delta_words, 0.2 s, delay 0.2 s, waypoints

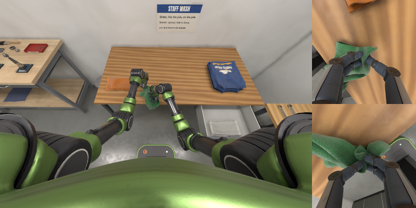R -29 792 457, -17 99 -1, 72 12 -69, 0, tips 0 -7 142, 12 9 144, -12 9 145. L -101 780 584, 0 100 0, 42 0 91, 5, tips 0 11 145, 12 -10 146, -12 -12 146. Base. Head 0 63. Camera 1663, 0 89 45, 100 0 0

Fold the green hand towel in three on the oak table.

R left 4 down 2 near 2 tipaway 0t500516491i500487494m500486493 L down 1 away 1 close 4t500498500i500502499m500502499 B501500500 E498501
